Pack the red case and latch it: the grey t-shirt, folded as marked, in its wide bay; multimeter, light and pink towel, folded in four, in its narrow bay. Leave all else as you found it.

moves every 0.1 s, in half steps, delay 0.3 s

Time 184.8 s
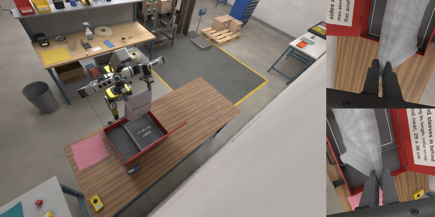C553 R458756454531590471555458428007e379737451 L506756490521590463445542572007e526732570

hold
hold
hold
hold
hold
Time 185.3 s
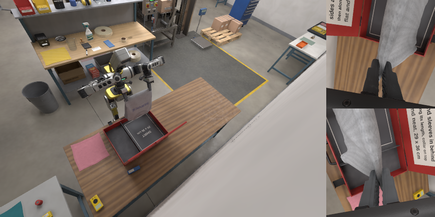C553 R458756454531590471555458428007e379737451 L506756490521590463445542572007e526732570

hold
B501500500
B510500500
B523500500
B530500500
B525500500
B512500500
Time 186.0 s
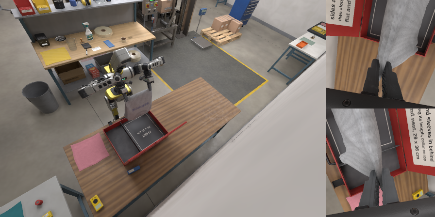C553 R459756452532590471555457428007e379737450 L507755489521590462445543572007e527732569

hold
hold
hold
hold
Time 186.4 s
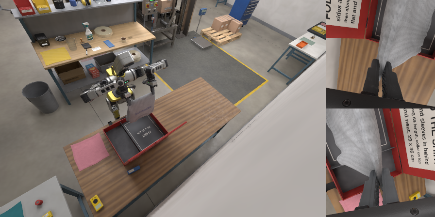C553 R466756444531591471555458428007e386737442 L513756480520591463445542572007e533732561

hold
hold
hold
hold
